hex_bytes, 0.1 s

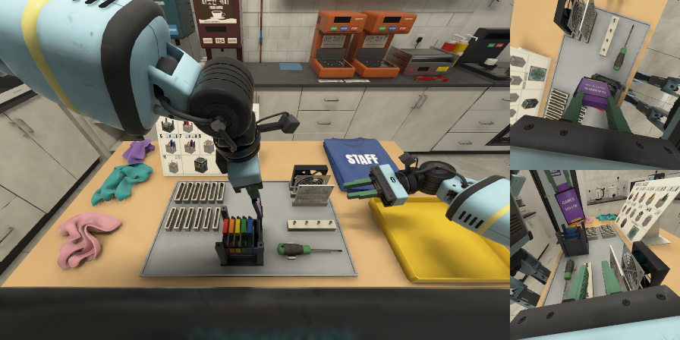R 281 421 321, -95 30 3, 0 -9 100, 25. L -4 296 245, 16 97 18, 12 16 -98, 39. Base. Head 0 46. Camera 587, 0 72 69, 100 0 0

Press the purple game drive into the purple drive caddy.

73D8657B58057B782EC4F80C80F8047F07E0853BA1800800800800800
